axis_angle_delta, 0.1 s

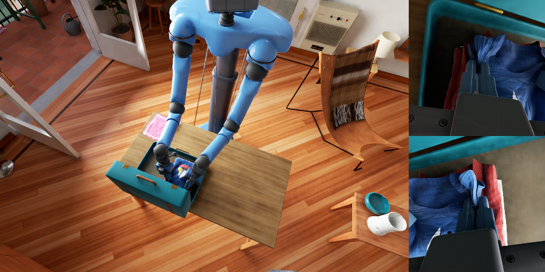R 653 -63 67, 28 25 -93, 0 -97 -26, 7. L 650 65 69, 41 -24 -88, 0 -97 26, 5. Base. Camera 1012 271 1310, -50 -17 -85, -39 92 4

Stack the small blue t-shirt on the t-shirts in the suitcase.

right position: 0.0 0.0 0.0; gripper: 0.6
left position: 0.1 0.0 -0.1; gripper: 0.0
base: 0.0 0.0 0.0
